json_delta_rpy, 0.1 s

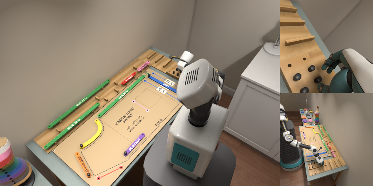R 301 -779 53, 1 -3 -100, 34 -94 3, 31, tips 15 24 124, 24 70 125, 6 70 125, -10 40 66, -22 40 60. Base. Camera -65 522 1248, 32 -58 -75, -87 -48 0

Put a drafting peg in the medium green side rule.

{"arm": {"grip": 0.24, "thumb": {"thumb_x": 0.0, "thumb_y": 1.9, "thumb_z": 0.0}, "index": {"index_x": 0.0, "index_y": -2.5, "index_z": 0.0}, "middle": {"middle_x": 0.5, "middle_y": -2.5, "middle_z": 0.0}}}
